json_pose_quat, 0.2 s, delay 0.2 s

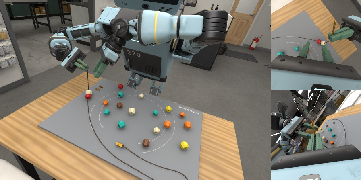R 492 -119 162, 29 96 1, 74 -22 -64, 4. L 498 -53 162, 36 -37 -85, -74 -67 -2, 42. Base. Camera 961 307 475, -78 -29 -56, -42 90 11
{"right": {"position": [0.492, -0.119, 0.162], "rotation": [0.592, -0.675, -0.204, -0.392], "gripper": 0.004}, "left": {"position": [0.498, -0.053, 0.162], "rotation": [0.101, 0.879, -0.394, 0.251], "gripper": 0.042}, "base": [0.000, 0.000, 0.000]}

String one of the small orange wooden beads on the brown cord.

{"right": {"rotation": [0.592, -0.674, -0.204, -0.392], "gripper": 0.000}, "left": {"position": [0.499, -0.025, 0.106], "rotation": [0.025, 0.831, -0.547, 0.102]}}
